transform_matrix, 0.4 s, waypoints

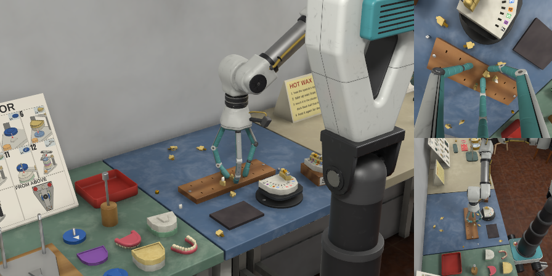R 500 -87 31, -1 2 -100, -3 100 2, 37, tips 0 -35 202, 18 10 199, -18 10 199. Base. Camera -753 878 869, 74 -52 -42, -58 -82 -1
matrix: -0.999 -0.034 -0.007 0.500 -0.035 0.999 0.022 -0.087 0.006 0.022 -1.000 0.031; gripper: 0.037; thumb: 0.000 -0.035 0.202; index: 0.018 0.010 0.199; middle: -0.018 0.010 0.199
base: 0.000 0.000 0.000

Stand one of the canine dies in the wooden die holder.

matrix: -1.000 -0.024 -0.004 0.500 -0.024 1.000 0.003 -0.089 0.004 0.003 -1.000 0.030; gripper: 0.030; thumb: 0.000 -0.023 0.200
